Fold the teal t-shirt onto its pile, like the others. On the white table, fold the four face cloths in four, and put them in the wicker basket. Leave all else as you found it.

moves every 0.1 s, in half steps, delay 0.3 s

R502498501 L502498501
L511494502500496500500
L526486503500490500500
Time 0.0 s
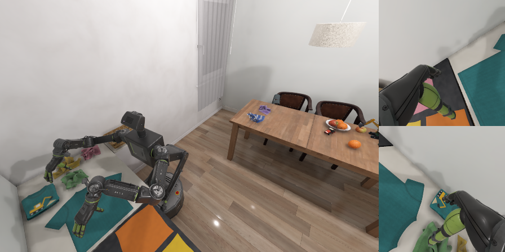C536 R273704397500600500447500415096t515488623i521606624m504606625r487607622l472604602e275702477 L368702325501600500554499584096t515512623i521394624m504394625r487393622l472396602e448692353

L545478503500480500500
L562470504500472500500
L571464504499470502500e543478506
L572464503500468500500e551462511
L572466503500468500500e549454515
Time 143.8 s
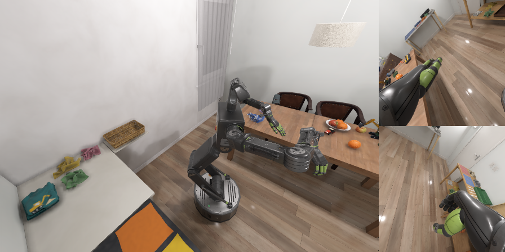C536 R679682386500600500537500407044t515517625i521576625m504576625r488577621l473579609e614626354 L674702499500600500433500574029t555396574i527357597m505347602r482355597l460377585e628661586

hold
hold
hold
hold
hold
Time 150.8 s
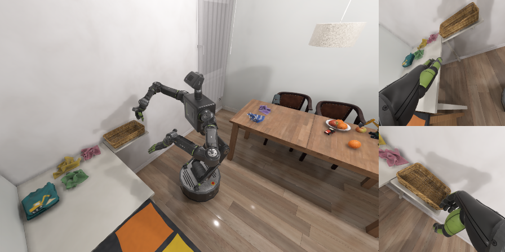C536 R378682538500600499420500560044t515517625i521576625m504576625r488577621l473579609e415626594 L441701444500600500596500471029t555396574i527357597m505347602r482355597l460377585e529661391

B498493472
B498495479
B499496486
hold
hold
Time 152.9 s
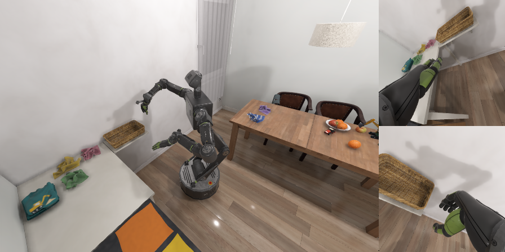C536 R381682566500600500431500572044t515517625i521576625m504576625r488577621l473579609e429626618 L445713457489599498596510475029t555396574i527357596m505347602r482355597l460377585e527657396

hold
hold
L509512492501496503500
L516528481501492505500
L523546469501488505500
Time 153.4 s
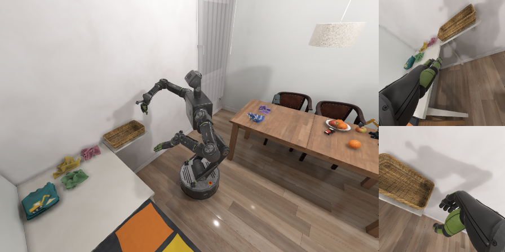C536 R381682566500600500431500572044t515517625i521576625m504576625r488577621l473579609e428626618 L447715456489599498597510477029t555396574i527357596m505347602r482355597l460377585e529656396

L527558462503486506500
L531566458504486509500
L534566457502486508500
L533566459502486508500
L531566458502486508500
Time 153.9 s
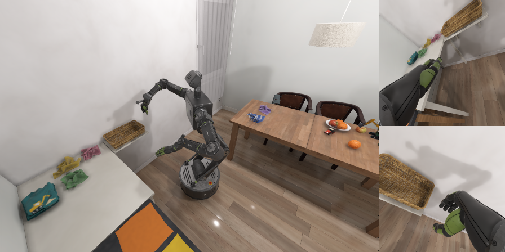C536 R381682566500600500431500572044t515517625i521576625m504576625r488577621l473579609e428626618 L451724450485599499598515485029t555396574i527357596m505347602r482355597l460377585e535654397

L531566458503486506500
L533564459502484508500
L547554467501482510500
L562542476498478511500
L572532484497476510500
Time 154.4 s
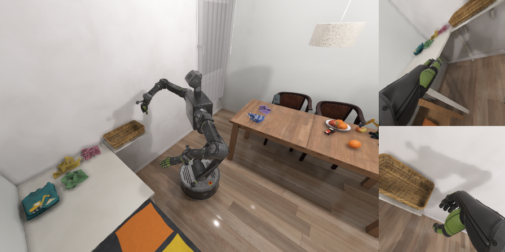C536 R381682566500600500431500572044t515517625i521576625m504576625r488577621l473579609e428626618 L459743438477597499597523498029t555396574i527357596m505347602r482355597l460377585e538654397

L576528489497476510500
L579528488496476511500
L580528489496476511500
L580528489496476511500
L579528488495476509500
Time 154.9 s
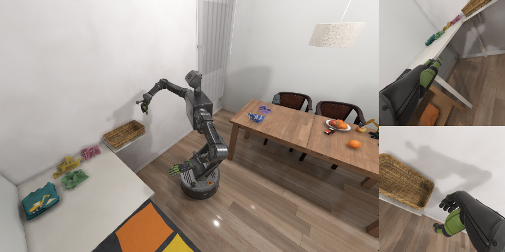C536 R381682566500600500431500572044t515517625i521576625m504576625r488577621l473579609e428626618 L475754431469595493593532517029t555396574i527357596m505347602r482355597l460377585e540658398

L579528488495476509500
L579528488495474509500e504550516
L580530489496474511500
L574528488496476511500
L562524489496482507500
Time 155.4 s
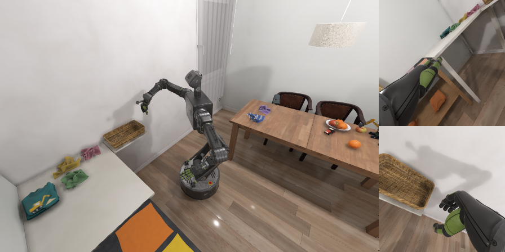C536 R381682566500600500431500572044t515517625i521576625m504576625r488577621l473579609e428626618 L496762427462591482583542536029t555396574i527357596m505347602r482355597l460377585e542668401

L543516493498486503500
L524508498499492502500
hold
hold
hold
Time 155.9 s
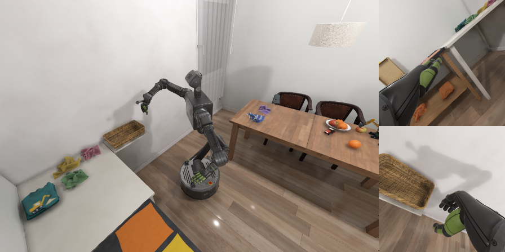C536 R381682566500600500431500572044t515517625i521576625m504576625r488577621l473579609e428626618 L514769424459587472571550549029t555396574i527357596m505347602r482355597l460377585e545679406

hold
L500498500
L497500501
hold
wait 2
R501496503502500501500 L484492500501502498500
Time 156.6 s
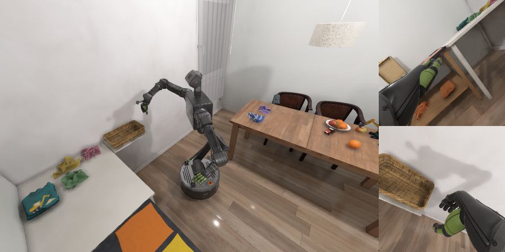C536 R381682566500600500431500572044t515517625i521576625m504576625r488577621l473579609e428626618 L515769424459587471571550550029t555396574i527357596m505347602r482355597l460377585e545680406

R500494504502500504500 L463486497500504496500
R500492504504500505500 L441478494501508494500
R499490506504500505500 L426472492503510495500
R499488506506500506500 L417468491503512495500
R500488507506500506500 L416468493504512493500
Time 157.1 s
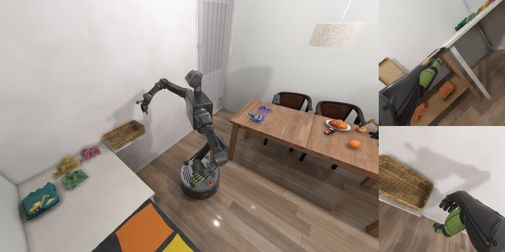C536 R381681566498600501431498572044t515517625i521576625m504576625r488577621l473579609e428626618 L509768423460588472573548549029t555396574i527357596m505347602r482355597l460377585e544678405

R500488507506500506500 L416470493504512493500
R498488508506500506500 L416470493504512493500
R499488506506500506500 L419468492504512493500
R500488507506500506500 L419468492504512493500
R500488507506500506500 L418470494503510495500
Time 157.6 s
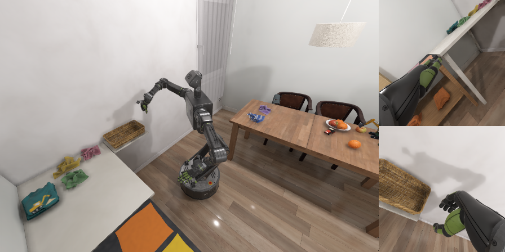C536 R380678568493600506431491572044t515517625i521576625m504576625r488577621l473579609e429624618 L487761421464591480581542542029t555396574i527357596m505347602r482355597l460377585e541667400

R500488507506500506500e505482496 L416470493501510494500
R500488507506500506500e506476494 L418468494502512492500
R500488507506500506500e505480496 L419468492504512493500
R500488507506500506500e504488498 L419468492503510495500
R500490507506500506500e503492499 L416468493503510495500
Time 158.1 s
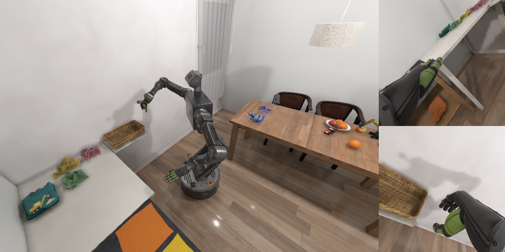C536 R379676569488599512432483571044t515517625i521576625m504576625r488577621l473579609e429622617 L464753419469594486587534534029t555396574i527357596m505347602r482355597l460377585e538660398

R500488507506500506500 L418468494503512495500
R500488507506500506500 L422466499503512495500
R500490507506500506500 L434454517502512492500
R500488507506500506500 L448440537501514491500
R499488509506498506500 L458436545500516493500e470490496
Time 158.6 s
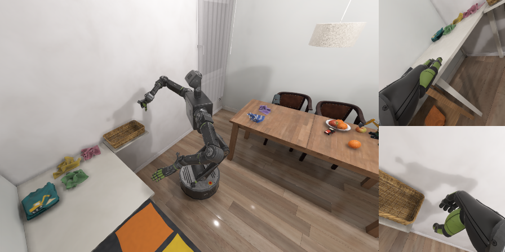C536 R379673571483597517433475570044t515517625i521576625m504576625r488577621l473579609e430619616 L442745417474596492593527526029t555396574i527357596m505347602r482355597l460377585e533660397

R499488509506498506500 L457436547500516493500
R500488507504500505500 L457436547501514491500
R500488507506500506500 L457438547501514491500
R500488507506500506500 L457436547501516491500
R500490507506500506500 L457436547501516491500
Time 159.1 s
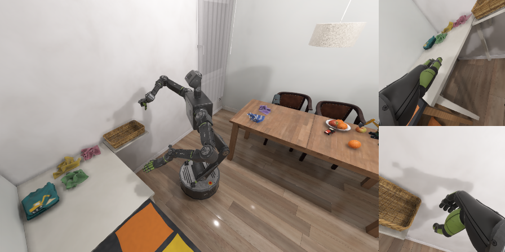C536 R378670573478595523433468567044t515517625i521576625m504576625r488577621l473579609e430618616 L429730427481598496597519513029t555396574i527357596m505347602r482355597l460377585e526660397

R500490507506500506500 L455436546501514491500
R500488507506500506500 L455436546501514491500
R500488507506500506500 L456436544501516491500
R500488507505500507500 L457438547501516491500
R500488504505500507500 L457438547500514493500
